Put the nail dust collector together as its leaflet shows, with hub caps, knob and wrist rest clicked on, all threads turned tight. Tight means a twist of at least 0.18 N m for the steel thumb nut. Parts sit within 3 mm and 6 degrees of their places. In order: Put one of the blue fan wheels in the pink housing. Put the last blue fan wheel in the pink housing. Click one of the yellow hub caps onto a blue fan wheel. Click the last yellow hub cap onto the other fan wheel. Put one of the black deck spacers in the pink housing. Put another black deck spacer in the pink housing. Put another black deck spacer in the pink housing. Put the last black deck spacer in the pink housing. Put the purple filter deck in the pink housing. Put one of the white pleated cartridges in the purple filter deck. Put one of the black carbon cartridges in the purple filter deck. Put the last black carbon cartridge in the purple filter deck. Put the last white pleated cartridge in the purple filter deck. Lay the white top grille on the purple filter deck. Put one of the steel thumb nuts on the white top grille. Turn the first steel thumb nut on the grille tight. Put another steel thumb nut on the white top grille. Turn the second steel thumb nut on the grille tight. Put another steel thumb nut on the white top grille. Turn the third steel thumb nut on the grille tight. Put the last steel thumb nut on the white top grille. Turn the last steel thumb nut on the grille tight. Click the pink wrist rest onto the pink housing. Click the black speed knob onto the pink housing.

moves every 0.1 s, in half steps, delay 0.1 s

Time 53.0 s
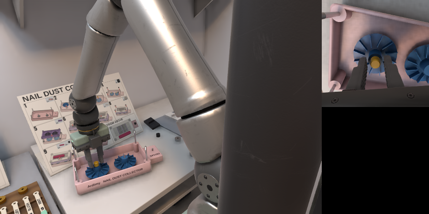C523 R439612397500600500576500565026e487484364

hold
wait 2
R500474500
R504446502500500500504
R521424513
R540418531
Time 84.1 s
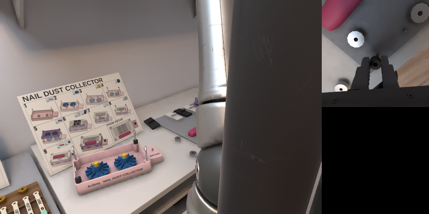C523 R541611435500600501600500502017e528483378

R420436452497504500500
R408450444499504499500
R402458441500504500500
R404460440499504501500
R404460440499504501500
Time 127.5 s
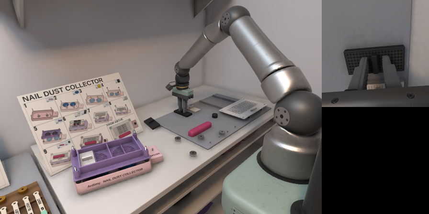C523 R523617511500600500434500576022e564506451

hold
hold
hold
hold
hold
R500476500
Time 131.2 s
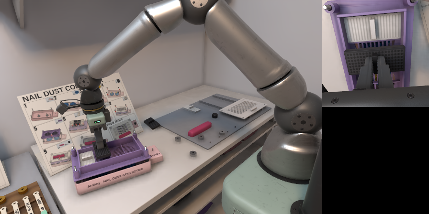C523 R444596400500600500458500591007e523493399

R501510499
R500510500
R499512501
R500512500
R500510500
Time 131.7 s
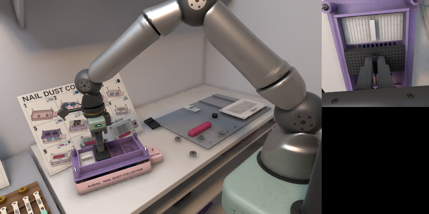C523 R444600400500600500458500591007e522494399

R500510500
R500512500
R500512500
R500510500
R500510500
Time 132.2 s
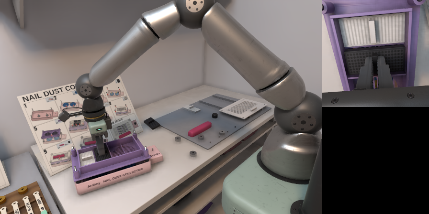C523 R444603400500600500458500591007e521495399

hold
R500502500
hold
hold
R500500500500500500511
hold
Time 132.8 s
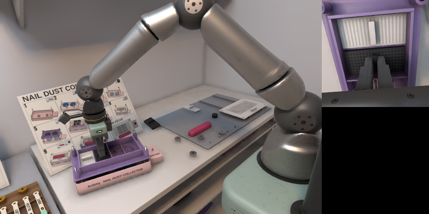C523 R444604400500600500458500591017e520496399

hold
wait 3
R501476501
R504454510500500500504
R516444540501498499500
R528448573502496496500
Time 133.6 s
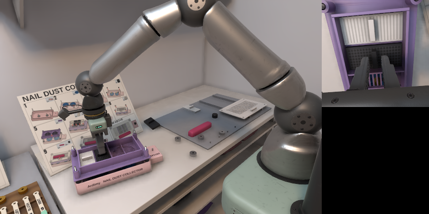C523 R445597401500600500458500591022e525492400

R539466598503496494500
R544488610504496493500
R546500614504496493500
R547500616504496493500
R547500618504496493500
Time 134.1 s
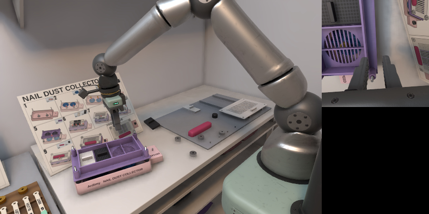C523 R457591430505600503454499589022e532490410

R546502617504496493500
R546502614504496493500
R546500614504496493500
R547502616504498493500
R546506614504496493500
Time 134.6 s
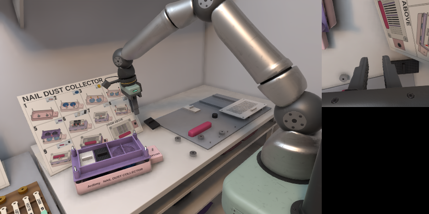C523 R470591462511599507451499587022e536494422

R540518603504496493500
R534534584503498494500
R520556553503498497500
R509570527
R503564509
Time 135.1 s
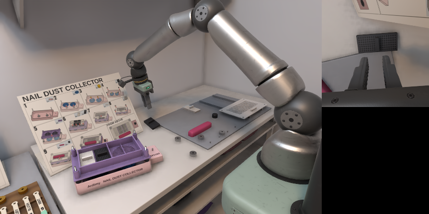C523 R480601484516598510448500586022e535503432

R501548501
R500526497
hold
R500500500
hold
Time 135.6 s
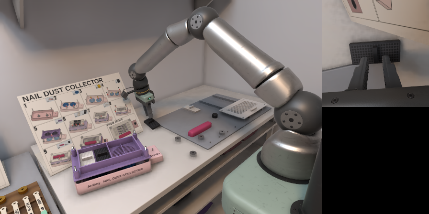C523 R480610485516598510448499586022e533505433

R500502500
R503518503500502500500
R507534504497504500500
R507540504
R506532503
R503518500
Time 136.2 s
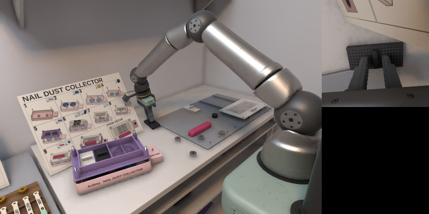C523 R481617485516598509450501587022e532509436

R501506501
hold
R500500500500500500478
hold
hold
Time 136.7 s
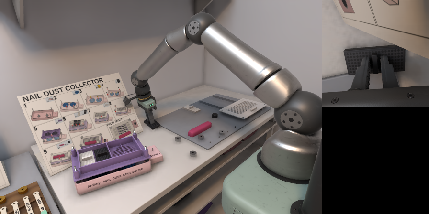C523 R481619485516598509450501586007e532510436

hold
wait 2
R500476500
R500448500
R500418500
R499396499
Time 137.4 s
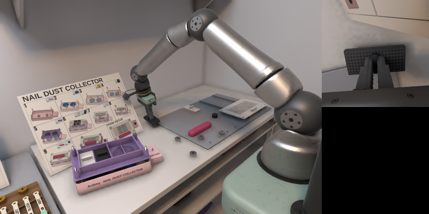C523 R481608485516598509450500586007e535504434

R496386484
R491396464
R479430429498502504500
R468466397497504508500
R464488382494504508500
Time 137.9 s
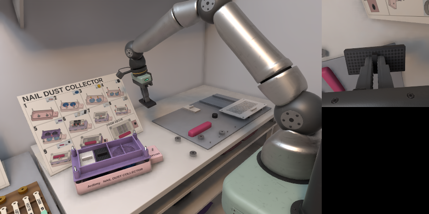C523 R477585470512599508451499587007e540491422

R463496380494504508500
R463500380494504508500
R464500379496504507500
R463500380496504507500
R463500380494504508500
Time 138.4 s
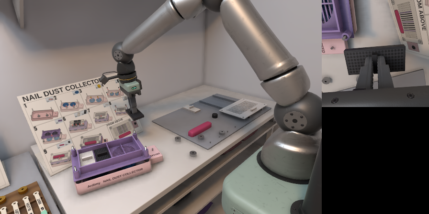C523 R465585434504600503455499589007e539485410

R466502380494504508500
R466506383494504508500
R467520396496504507500
R475536419497504506500
R485542450
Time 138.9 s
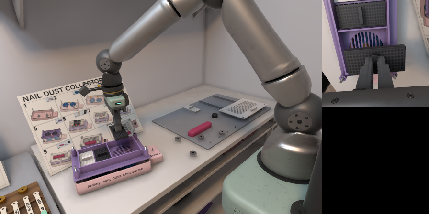C523 R457590408498600500458500591007e535484401

R495538477497500503500
R497524494
R499508499
hold
hold
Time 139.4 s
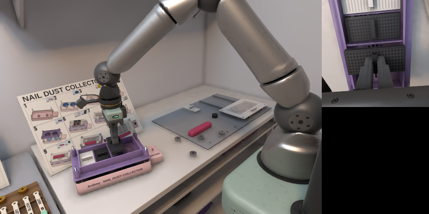C523 R456595405497600498458500591007e532486401

hold
R501504501
R501508501501500499500
R500510500
R500510500
R500510500
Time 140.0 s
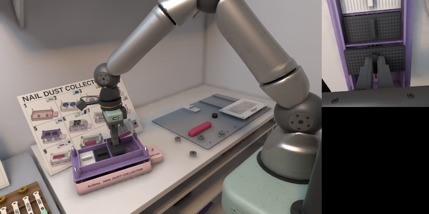C523 R456597405498600499458500591007e531487401

R500510500
R500510500
R500510500
R500510500
R500510500
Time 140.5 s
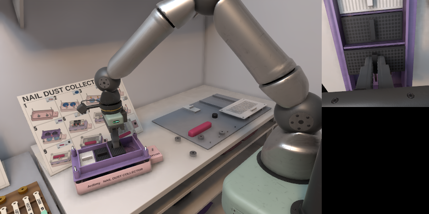C523 R456600405498600499458500591007e530488401

R500510500
R500510500
R500510500
R500510500
R500510500
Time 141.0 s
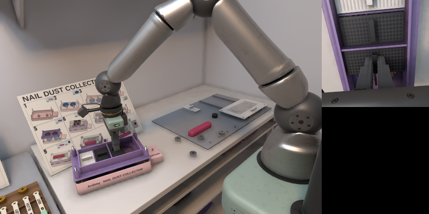C523 R456603405498600499458500591007e529489402

R500508500
R500506500
hold
hold
R500500500
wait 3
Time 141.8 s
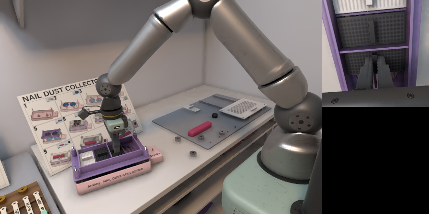C523 R456604405498600499458500591007e528489402

R500500500500500500511
hold
hold
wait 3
R501474501
R505450509500500500504
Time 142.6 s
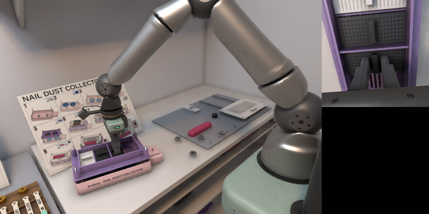C523 R456602405498600499458500591018e529488402

R526442539500498500500
R548450573500494500500
R564470599500492500500
R571494606500492497500
R571508609500494497500
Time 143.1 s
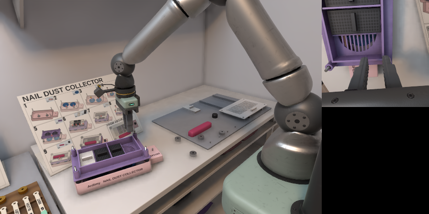C523 R470592425498600499453500588022e543482407

R573508610500494500500
R573508610501492499500
R571508612501492499500
R573510610501492499500
R574508612500492500500
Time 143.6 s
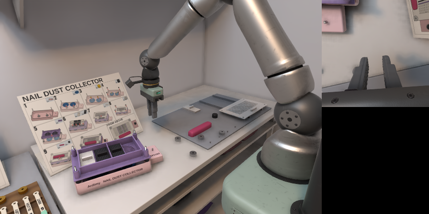C523 R490594456499600499447500585022e553482418

R573506610500494500500
R573508610501494499500
R571508609501492499500
R571508609501492499500
R573508610501492499500
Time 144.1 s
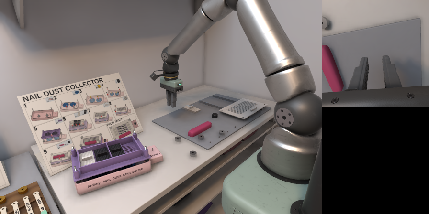C523 R511596486499600499441500581022e562487432

R573508610501492499500
R573508610503494500500
R570512608501494501500
R564526596500494500500
R552542580501494499500
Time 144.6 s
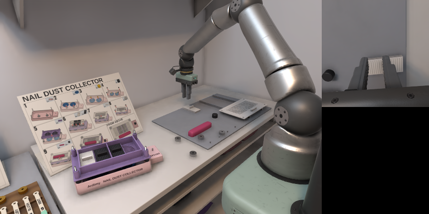C523 R531600515500600499436500577022e571498447

R531548550
R514544523
R503526506
hold
hold
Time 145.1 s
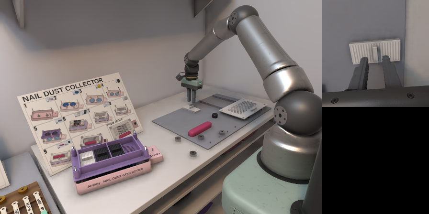C523 R536609522500600500435500576022e572505452

hold
R499520501
R499538501
R500540500
R501532499
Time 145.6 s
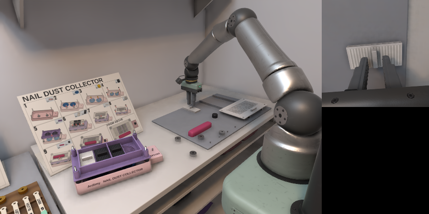C523 R535615523500600500435500576022e571508454

R500520500
hold
hold
R500498500500500500478
hold
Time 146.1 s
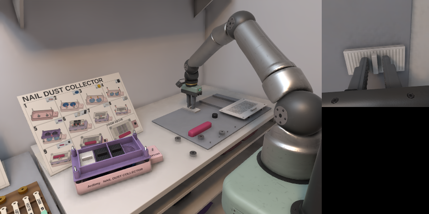C523 R535617523500600500435500576010e571510455

hold
hold
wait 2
R497480494
R490458481
R473450451500502500500
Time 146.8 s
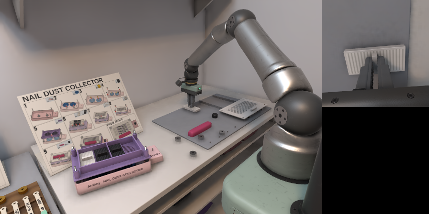C523 R535613521500600500435500576007e571506453

R454454423500506500500
R443462405499508499500
R440472400499506499500
R440480397499506501500
R440478397499508501500
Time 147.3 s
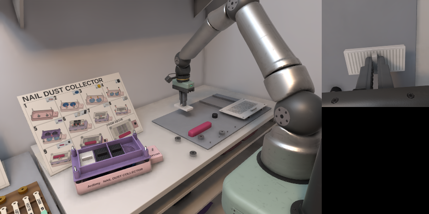C523 R519603496500600500439500580007e564491438

R439478395499508499500
R439478395499508499500
R440478397500508500500
R440478397500506500500
R438480398499506499500
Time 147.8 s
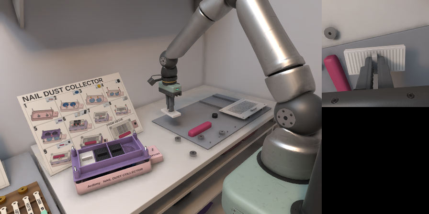C523 R502597467500600501446500584007e557482422

R438478398497508500500
R439478395499508501500
R439478395500506500500
R438478398500506500500
R438478398500508500500
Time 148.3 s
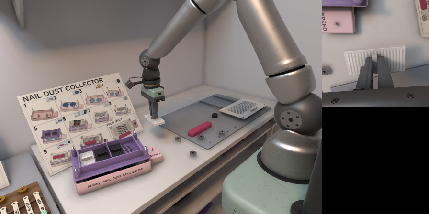C523 R484591438500600500452500587007e551479410

R440478397500508500500
R440484397500508500500
R445502408499506501500
R454520423499506501500
R471534453
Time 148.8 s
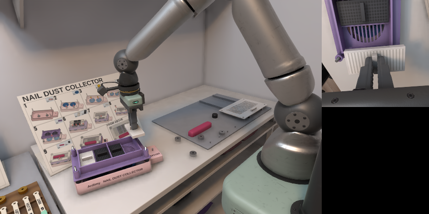C523 R468590413500600500458500591007e542480401

R488536479500500500500
R497522494
hold
R500500500
hold
R500502500
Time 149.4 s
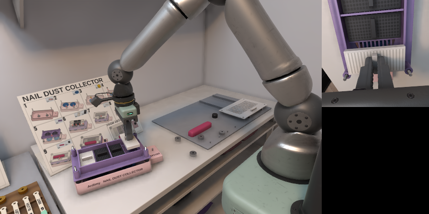C523 R467595410500600500458500591007e538482401

R500504500
R499508501
R500510503
R501510501
R500510500
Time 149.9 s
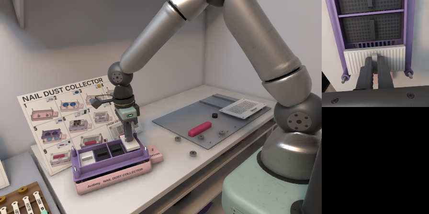C523 R467597410500600500458500591007e538483402

R500510500
R500510500
R500510500
R500510500
R500510500
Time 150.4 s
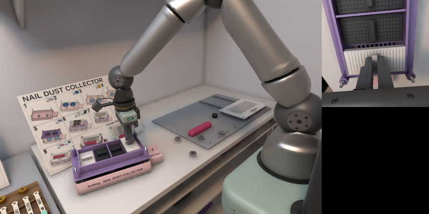C523 R467600410500600500458500591007e536484402

R501510499
R500512500
R500510500
R500510500
R500510500
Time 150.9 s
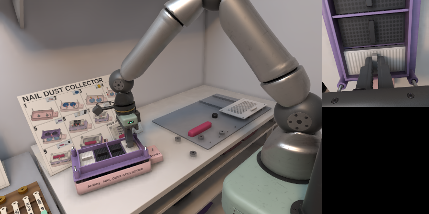C523 R467603410500600500458500591007e535485403

R500510500
hold
R500500500
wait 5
R500500500500500500511
hold
